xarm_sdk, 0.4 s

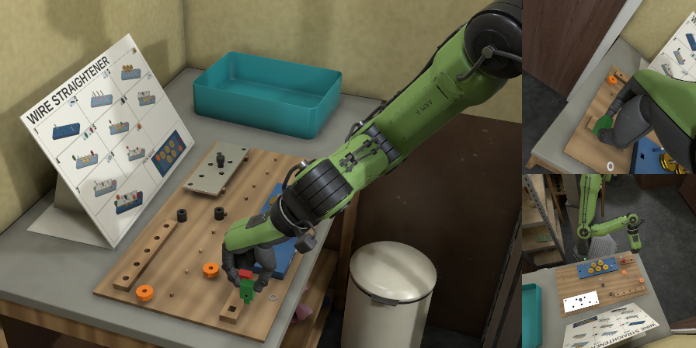R 372 -364 104, 0 0 -100, 48 -88 0, 8, tips 15 30 124, 15 62 125, 7 45 63, -11 43 55. Base. Camera 886 182 808, -59 -59 -55, -72 69 2
arm.set_servo_cartesian([371.5, -364.0, 103.8, -179.9, 0.2, 28.8])
arm.set_gripper_position(72)
arm.move_thumb(15.2, 30.4, 124.1)
arm.move_index(15.3, 62.3, 125.3)
arm.move_middle(6.7, 44.9, 62.8)
arm.move_ring(-10.7, 43.0, 55.3)
base.move(0.0, 0.0, 0.0)

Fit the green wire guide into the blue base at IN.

arm.set_servo_cartesian([370.1, -365.5, 103.6, -179.8, 0.2, 28.8])
arm.set_gripper_position(0)
arm.move_thumb(16.1, 43.8, 120.1)
arm.move_index(17.3, 49.3, 121.3)
arm.move_middle(6.7, 45.0, 62.9)
arm.move_ring(-10.8, 43.1, 55.3)
base.move(0.0, 0.0, -9.4)
